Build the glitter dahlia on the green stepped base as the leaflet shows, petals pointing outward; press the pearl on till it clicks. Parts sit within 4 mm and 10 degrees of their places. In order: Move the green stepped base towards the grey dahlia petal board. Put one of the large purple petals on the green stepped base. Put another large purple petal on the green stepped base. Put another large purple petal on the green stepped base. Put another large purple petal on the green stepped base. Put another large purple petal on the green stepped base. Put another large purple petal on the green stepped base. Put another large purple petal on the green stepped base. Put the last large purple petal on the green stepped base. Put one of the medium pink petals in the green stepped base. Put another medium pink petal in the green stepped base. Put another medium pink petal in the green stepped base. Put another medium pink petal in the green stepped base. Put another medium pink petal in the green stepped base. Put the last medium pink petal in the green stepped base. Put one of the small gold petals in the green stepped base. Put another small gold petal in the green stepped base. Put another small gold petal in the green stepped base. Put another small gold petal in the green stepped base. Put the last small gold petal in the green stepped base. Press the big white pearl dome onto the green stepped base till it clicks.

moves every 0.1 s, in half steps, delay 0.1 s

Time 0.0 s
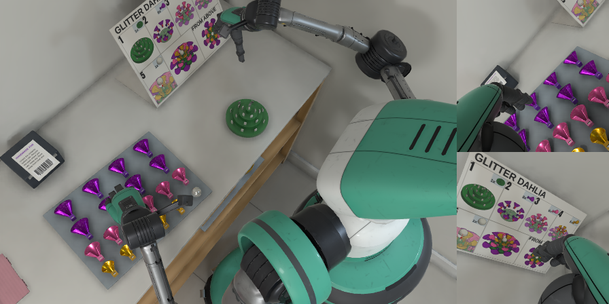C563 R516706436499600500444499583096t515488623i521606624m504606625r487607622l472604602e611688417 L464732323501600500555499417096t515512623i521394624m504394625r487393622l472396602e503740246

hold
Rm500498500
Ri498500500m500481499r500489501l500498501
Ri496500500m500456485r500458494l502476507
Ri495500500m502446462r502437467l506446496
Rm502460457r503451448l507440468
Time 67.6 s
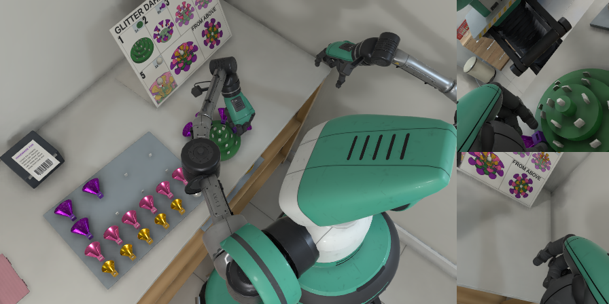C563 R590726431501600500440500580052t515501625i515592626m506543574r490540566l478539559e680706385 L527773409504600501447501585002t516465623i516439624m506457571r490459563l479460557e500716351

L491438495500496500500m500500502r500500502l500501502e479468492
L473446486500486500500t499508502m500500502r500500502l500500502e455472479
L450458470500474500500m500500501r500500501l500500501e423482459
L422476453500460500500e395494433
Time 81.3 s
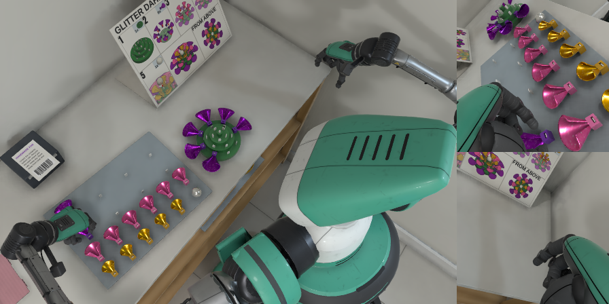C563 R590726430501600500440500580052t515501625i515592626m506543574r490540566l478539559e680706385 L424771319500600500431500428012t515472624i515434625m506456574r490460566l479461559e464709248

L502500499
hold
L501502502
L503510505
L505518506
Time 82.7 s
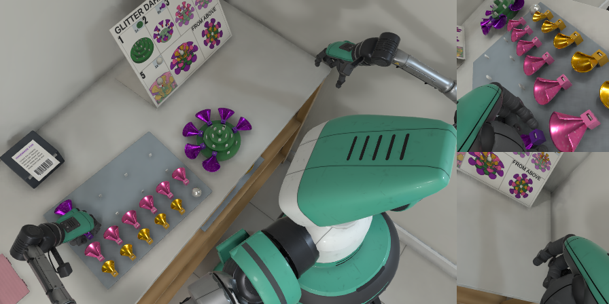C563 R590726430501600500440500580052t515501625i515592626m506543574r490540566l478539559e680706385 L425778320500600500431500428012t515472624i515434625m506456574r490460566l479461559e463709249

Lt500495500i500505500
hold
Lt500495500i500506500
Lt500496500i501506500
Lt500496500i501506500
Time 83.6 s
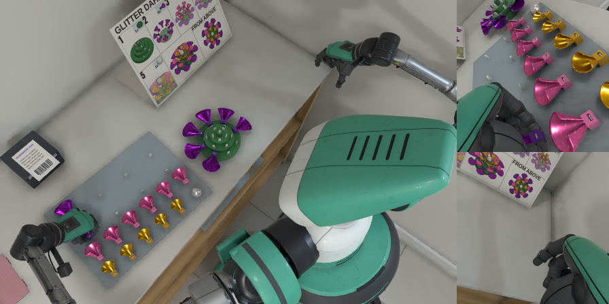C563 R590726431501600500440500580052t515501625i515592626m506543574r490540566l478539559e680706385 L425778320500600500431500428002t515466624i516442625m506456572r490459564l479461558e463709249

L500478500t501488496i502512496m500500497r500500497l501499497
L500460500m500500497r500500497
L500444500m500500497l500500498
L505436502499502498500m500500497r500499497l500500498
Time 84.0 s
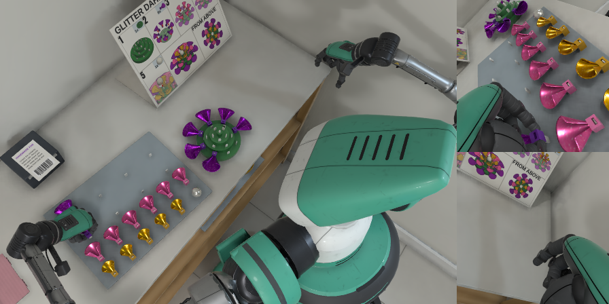C563 R590726430501600500440500580052t515501625i515592626m506543574r490540566l478539559e680706385 L425771320500600501431500428002t515466624i516442625m506455569r490460561l479460555e464709248

L511434508499508498500
L532446525500522500500m500500497r500499497l500499498
L556458544501540502500
L584476564500560500500m500500497r500499498l500499498
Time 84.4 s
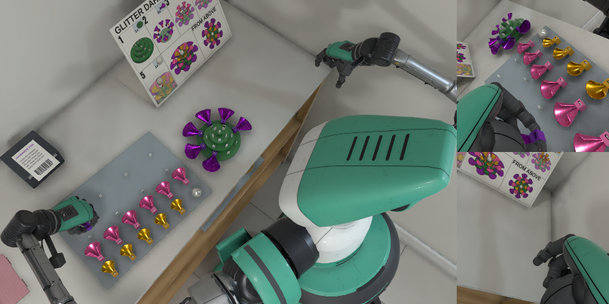C563 R590726430501600500440500580052t515501625i515592626m506543574r490540566l478539559e680706385 L431760325499600501421500439002t515466624i516442625m506455566r490458558l478459552e463707249

L602490580500576500500
L615498587500584500500
L617500588502584499500e472468600
L617500588502584499500e478466612
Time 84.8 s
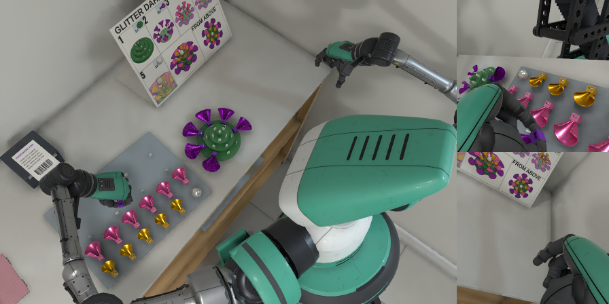C563 R590726431501600500440500580052t515501625i515592626m506543574r490540566l478539559e680706385 L454759342500600501400500492002t515466624i516442625m506455564r490458557l478459551e457702266

L617498588504584498500e487468626
L616500586502586499500e498476636
L615498589504586498500e512480647
L615500589504584498500e528486653
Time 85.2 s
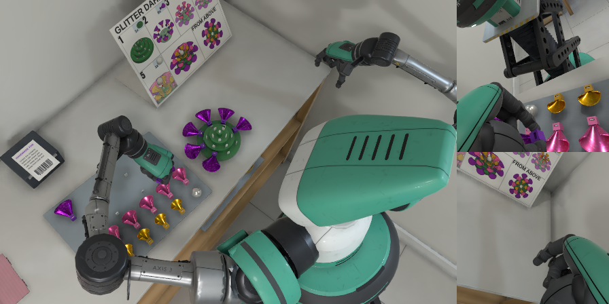C563 R590726431501600500440500580052t515501625i515592626m506543574r490540566l478539559e680706385 L478758360501600502414500551002t515466624i516442625m506455564r490458557l478459551e456696294

L617500588501584497500e546492653
L617498588502584499500e564494649
L618500590502584499500e585498646
L617500588501584497500e599508634
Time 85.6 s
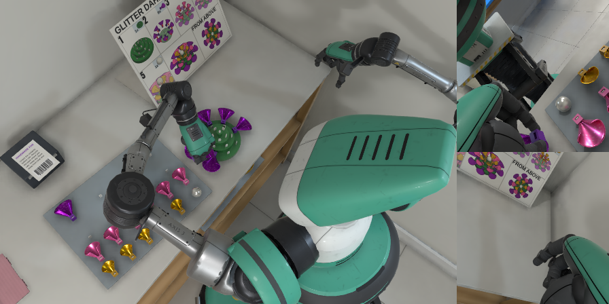C563 R590726431501600500440500580052t515501625i515592626m506543574r490540566l478539559e680706385 L502759379504600501458501591002t515466624i516442625m506455564r490458557l478459551e469695325

L615498589501584497500e616512622
L604506579502576499500e619512601
L587512567503564501500e607524575
L559524545503544501500e571544546
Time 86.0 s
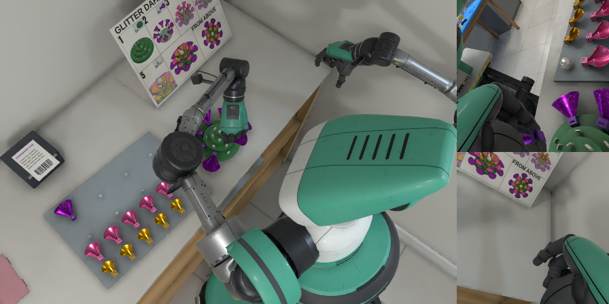C563 R590726431501600500440500580052t515501625i515592626m506543574r490540566l478539559e680706385 L524760395506600498512501599002t515466624i516442625m506455564r490458557l478459551e493698347

L532536525502524499500e538546524
L510544511502510499500e513540509
L502544504e504536505
L500538500503500501500e498530501
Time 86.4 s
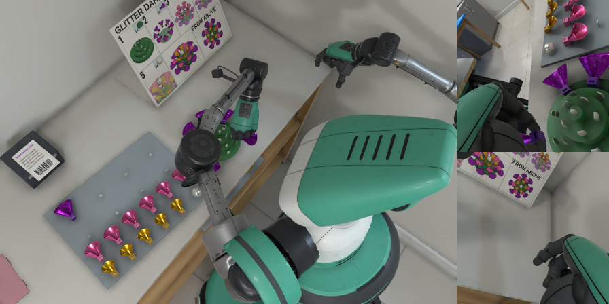C563 R590726431501600500440500580052t515501625i515592626m506543574r490540566l478539559e680707385 L529768398507600497523501597002t515466624i516442625m506455564r490458557l478459551e498707351

L500526500
L499516498
hold
hold
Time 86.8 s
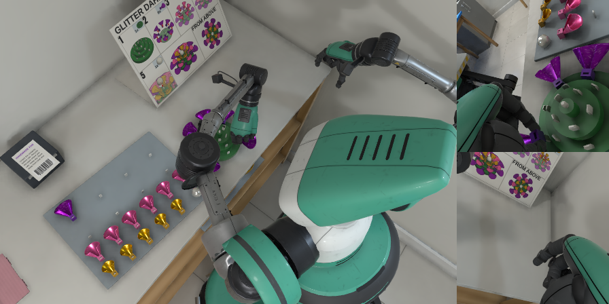C563 R590726431501600500440500580052t515501625i515592626m506543574r490540566l478539559e680706385 L529772398506600498523500597002t515466624i516442625m506455564r490458557l478459551e498710351

hold
hold
L502500499499500503500
L501502497500500504500
L503504496500500504500
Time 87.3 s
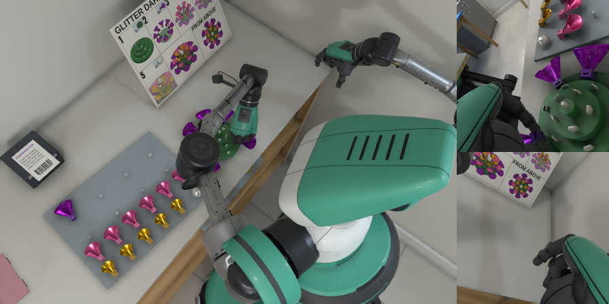C563 R590726431501600500440500580052t515501625i515592626m506543574r490540566l478539559e680706385 L529772398505600498523501597002t515466624i516442625m506455564r490458557l478459551e498710351

L501504497
L502506499
L500508500e500512500
L500512500e500518500
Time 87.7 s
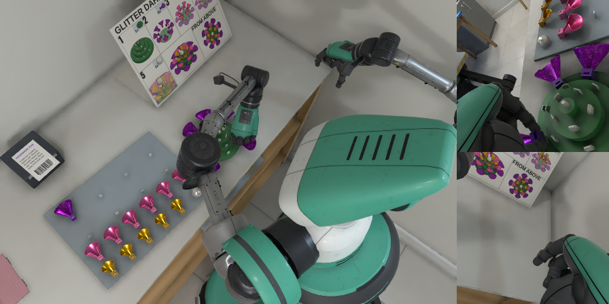C563 R590726431501600500440500580052t515501625i515592626m506543574r490540566l478539559e680707385 L529773398504600498523501597002t515466624i516442625m506455564r490458557l478459551e499711351

L499514498501500502500e500518500
L499516498
L500514500
L500510500
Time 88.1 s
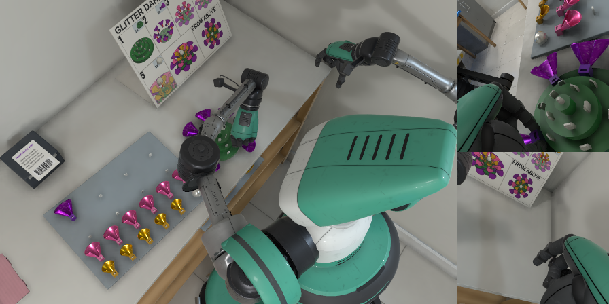C563 R590726431501600500440500580052t515501625i515592626m506543574r490540566l478539559e680706385 L529777398503600499523501597002t515466624i516442625m506455564r490458557l478459551e499714351

hold
hold
hold
hold
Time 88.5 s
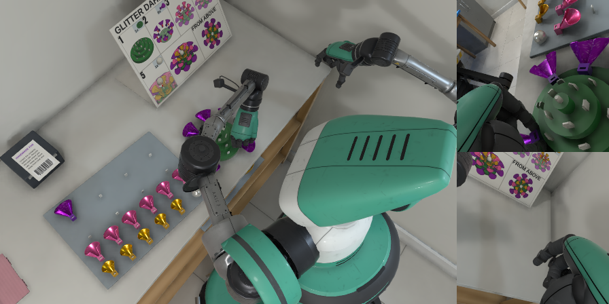C563 R590726430501600500440500580052t515501625i515592626m506543574r490540566l478539559e680706385 L529777398503600499523501597002t515466624i516442625m506455564r490458557l478459551e499714351

hold
Lt501492498i501508498m500500499r500499499
Lt500498499i500502499r500500499
Lt500501500i500499500m500500501r500501500
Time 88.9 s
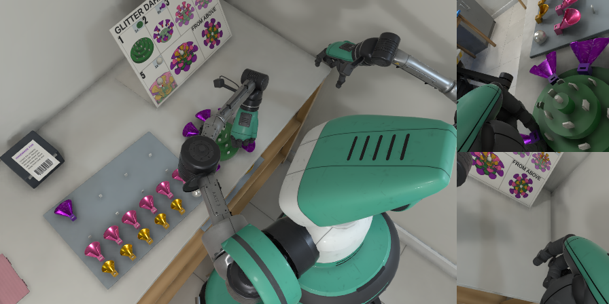C563 R590726430501600500440500580052t515501625i515592626m506543574r490540566l478539559e680706385 L529777398503600499523501597003t515467624i516442625m506455563r490457556l478459551e499714351

Lt500501500i500498500m500500501r500500501
Lt500501500i500497500
Lt500502500i499497500
Lt500505500i499493500m500500502r500501502l500501501
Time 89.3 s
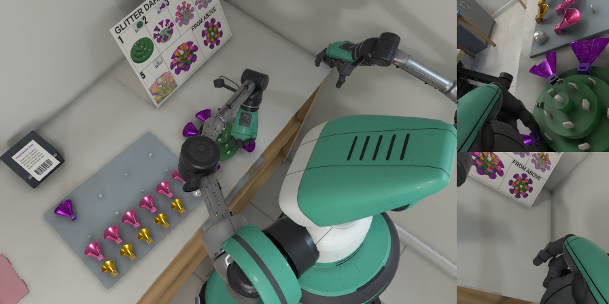C563 R590726430501600500440500580052t515501625i515592626m506543574r490540566l478539559e680706385 L529777398503600499523501597005t515468624i516440625m506455564r490458557l478459551e499714351

Lt500507500i499492500m500499503r500502503l500501503
Lt500507500i499492500m500501506r500503504
Lt500506501i499494501m500500504r500501506l501501505
L500498500
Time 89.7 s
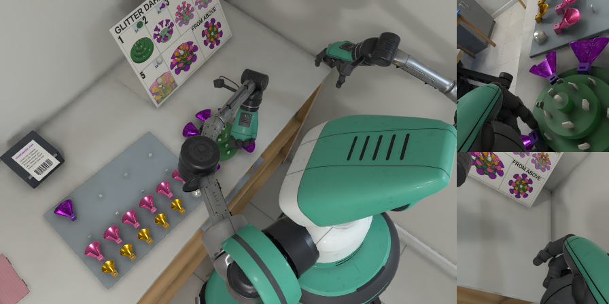C563 R590726430501600500440500580052t515501625i515592626m506543574r490540566l478539559e680706385 L529777398503600499523501597014t515474624i515434625m506456570r490460562l478460555e499714351

L500490500t500499500i500498500m500501505r500499504l501501505
L500476500t501492499i501505499m500501503r500500501l500500502e498482501
L500458500t501487498i501510498m500501499r500499498l500500499e498464501
L499444498t501489498i501511498r500500497e497450499
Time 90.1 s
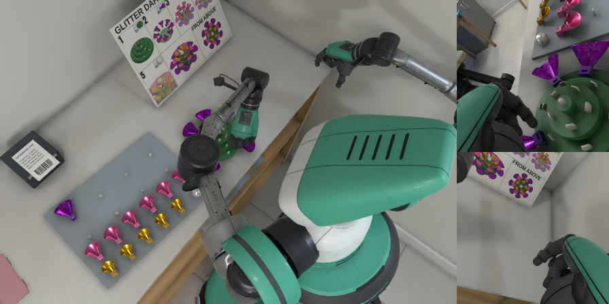C563 R590726431501600500440500580052t515501625i515592626m506543574r490540566l478539559e680707385 L529772398503600499523501597007t516468624i516436624m506457572r490460564l479461558e498711351

L493438494500496500500t499503501i499497501m500500502r500500502l500500502e491448495
L481440489500490500500t499508502i499494502m500500502r500500502l500500502e482450491
L458454476499474498500m500500502e452468474
L431468462499456498500m500500502r500500501e423482455
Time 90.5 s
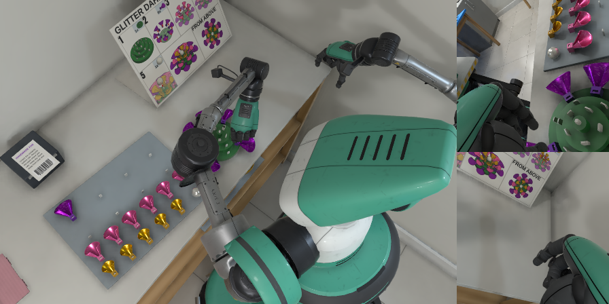C563 R590726431501600500440500580052t515501625i515592626m506543574r490540566l478539559e680706385 L525761395503600499515500599010t515471625i515434626m506457573r490459565l478461559e493701348

L404486446498440501500t500501500e402492434
L387494439498430501500e394496413
L380498433498424501500e398496398
L379500431500422500500e407502389
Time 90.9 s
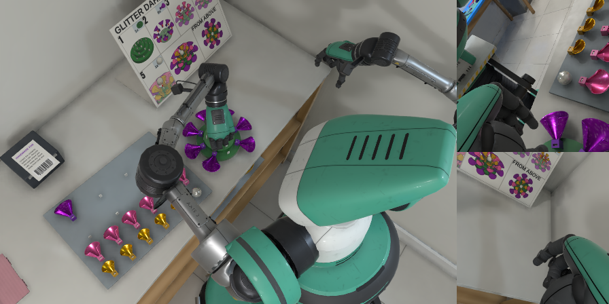C563 R590726431501600500440500580052t515501625i515592626m506543574r490540566l478539559e680707385 L503759384502600500468500595011t515472625i515434626m506457575r490460566l478461559e473699331

L381500431500424500500e422504387
L379502431497424499500e437504382
L380500433497424499500
L380500433498424501500
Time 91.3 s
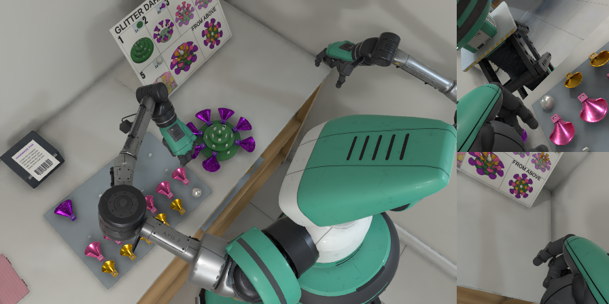C563 R590726431501600500440500580052t515501625i515592626m506543574r490540566l478539559e680706385 L478759370502600501423501564011t515472625i515434626m506457575r490460566l478461559e459700307

L381500432498424501500e474508390
L381498432498424501500e484506397
L380498433498424501500e492506409
L380500433498424501500e498510417
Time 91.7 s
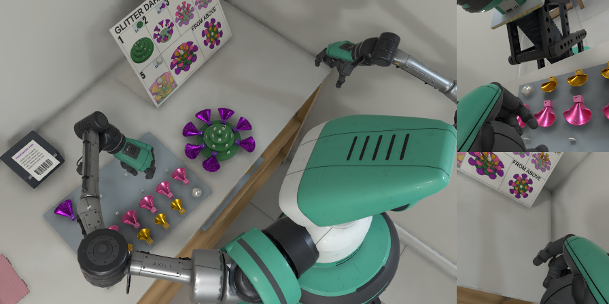C563 R590726430501600500440500580052t515501625i515592626m506543574r490540566l478539559e680707385 L453759356501600501401501514011t515472625i515434626m506457575r490460566l478461559e455702286

L380498433499424503500e503508423
L381502432499426503500e505512436
L382500434498426501500e505506451
L386502437498428501500
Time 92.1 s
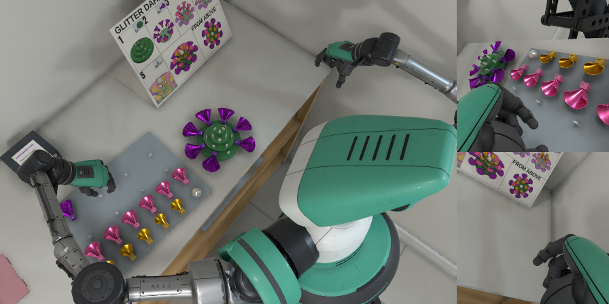C563 R590726430501600500440500580052t515501625i515592626m506543574r490540566l478539559e680707385 L428759342501600500408501460011t515472625i515434626m506457575r490460566l478461559e455704273

L400506443498438501500
L421516456501450502500
L450526473501468502500
L476536487499484503500
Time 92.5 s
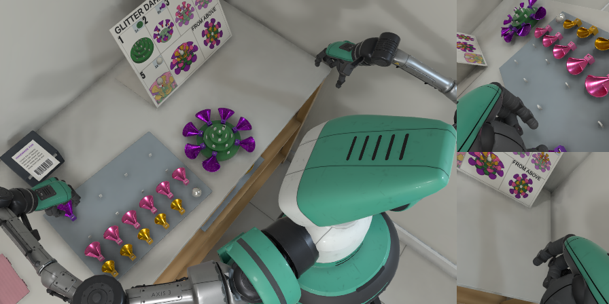C563 R590726430501600500440500580052t515501625i515592626m506543574r490540566l478539559e680707385 L411762333501600500429501430011t515472625i515434626m506457575r490460566l478461559e456706269

L492538497
L498538501
L501530502
L502520499
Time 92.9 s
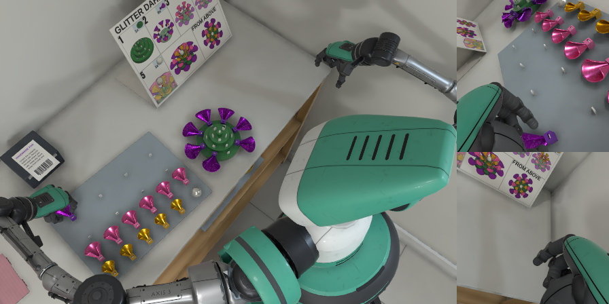C563 R590726431501600500440500580052t515501625i515592626m506543574r490540566l478539559e680707385 L410770333500600499431500428011t515472625i515434626m506457575r490460566l478461559e456708269

L502508499
L500502500
hold
hold
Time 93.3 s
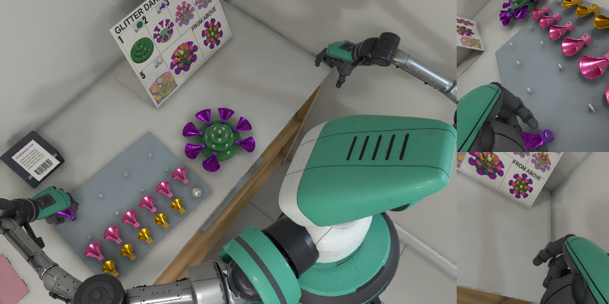C563 R590726430501600500440500580052t515501625i515592626m506543574r490540566l478539559e680707385 L410771333500600500430500428011t515472625i515434626m506457575r490460566l478461559e456709270

L504508503
L507518506
L508526507500498500500
L507530506
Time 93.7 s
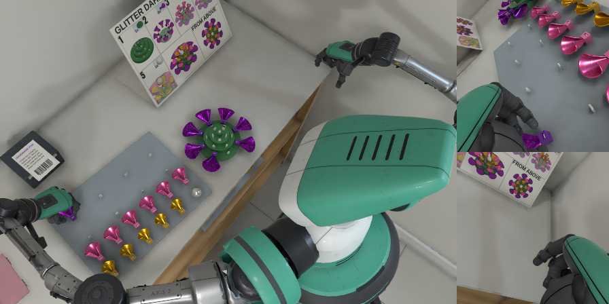C563 R590726430501600500440500580052t515501625i515592626m506543574r490540566l478539559e680707385 L411774334500600500431500428011t515472625i515434626m506457575r490460566l478461559e456710270

L504526503
L500518500
L499510498e498496505
hold
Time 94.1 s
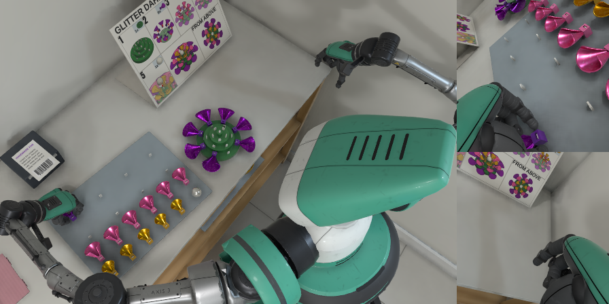C563 R590726430501600500440500580052t515501625i515592626m506543574r490540566l478539559e680707385 L411779334500600500431500428011t515472625i515434626m506457575r490460566l478461559e455710270

hold
hold
Lt500496500i500504500
Lt500494500i500506500
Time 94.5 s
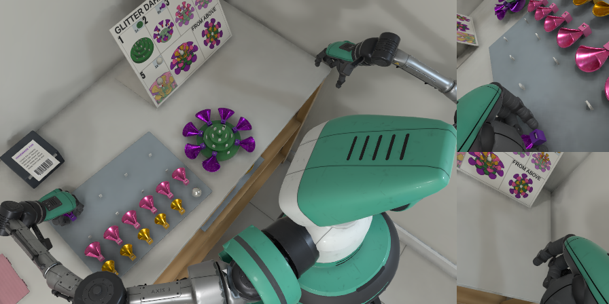C563 R590726430501600500440500580052t515501625i515592626m506543574r490540566l478539559e680706385 L411778334500600500431500428010t515471625i515434626m506457575r490460566l478461559e455710270

Lt500494500i500506500
L500500500t500495500i501507500
Lt500500499i501507500
hold
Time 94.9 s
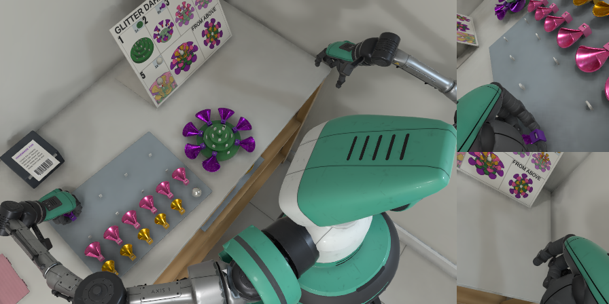C563 R590726430501600500440500580052t515501625i515592626m506543574r490540566l478539559e680706385 L411778334500600500431500428003t515467625i516441627m506457575r490460566l478461559e455710270

Lt501493498i501506498m500500499
Lt501488497i501509496m500500497r500500497l501500498
L499498498t501485496i502512495
L500488500m500500497r500500497l501500497
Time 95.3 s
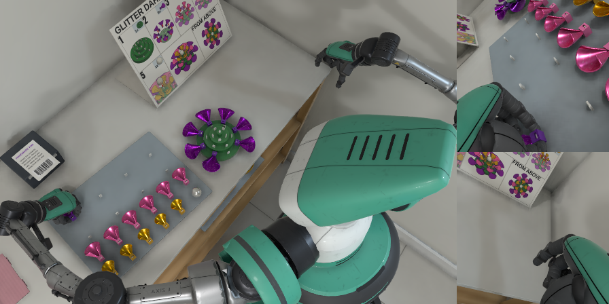C563 R590726430501600500440500580052t515501625i515592626m506543574r490540566l478539559e680707385 L411778334500600500431500428001t515466624i516442626m506457572r490460564l479461558e455710270

L500474500m500500497r500500497
L500454500t502488497m500500497l500500498
L503440501m500500497r500500497l500500498
L508432503502496499500
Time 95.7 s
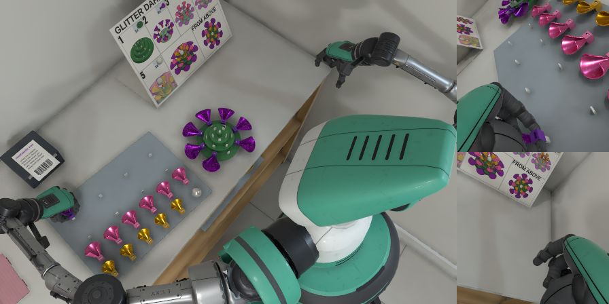C563 R590726431501600500440500580052t515501625i515592626m506543574r490540566l478539559e680707385 L411770334500600500431500428001t515466625i516442626m507456569r491460561l479461555e456708268

L517436507502488499500m500500497r499500497l500499498
L540448519500468500500
L567464534500450500500m500500497r500499498l500499498
L590480546500434500500
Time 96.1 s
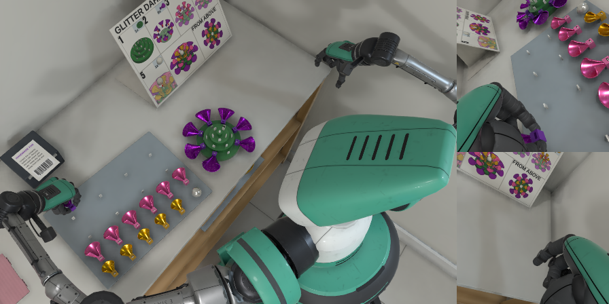C563 R590726431501600500440500580052t515501625i515592626m506543574r490540566l478539559e680707385 L419760338500600500447499415002t515466625i516442626m507456566r490460558l478459553e459707257

L604492550501424502500m500499497r500499499
L605496552504422503500r499499499l500499499
R500500500 L599496550504428503500
L594498548503432501500
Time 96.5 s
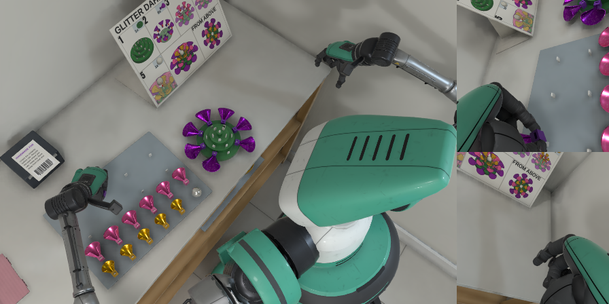C563 R590726430501600500440500580052t515501625i515592626m506543574r490540566l478539559e680707385 L440758348497600499498499400002t515466625i516442626m507455563r490458557l478458551e465709245

L593498547502432499500r500499499
L593500547502432499500
L591500547500430500500e467482560
L595498550501428502500e455466597
